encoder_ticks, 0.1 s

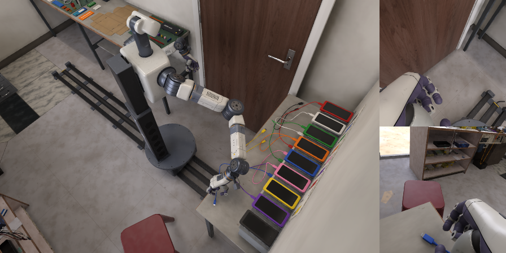R joints 58 46 113 79 -108 -71 105, -75 -739 842, -24 -29 -93, -77 64 0, 13, tips 17 27 107, 18 67 108, 6 43 75, -10 40 66, -22 39 60. L joints 15 27 -27 126 52 -96 54, 365 63 841, -51 -44 -74, -86 21 47, 14, tips 17 -26 106, 17 -67 108, 7 -43 74, -10 -40 66, -21 -39 60. Torso joints 663. Base. Camera -317 -1032 2104, 26 48 -84, 79 -60 -10
2704,2576,3331,2946,820,1243,3244,13,17,27,107,18,67,108,6,43,75,-10,40,66,-22,39,60,2215,2356,1741,3484,2639,952,2666,14,17,-26,106,17,-67,108,7,-43,74,-10,-40,66,-21,-39,60,663,0,0,2048

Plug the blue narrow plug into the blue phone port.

2691,2576,3353,2930,821,1254,3259,12,17,28,107,17,67,108,6,43,74,-10,40,66,-21,39,60,2216,2356,1742,3484,2640,951,2666,15,17,-26,107,17,-67,108,7,-43,75,-10,-40,66,-21,-39,59,662,0,0,2048
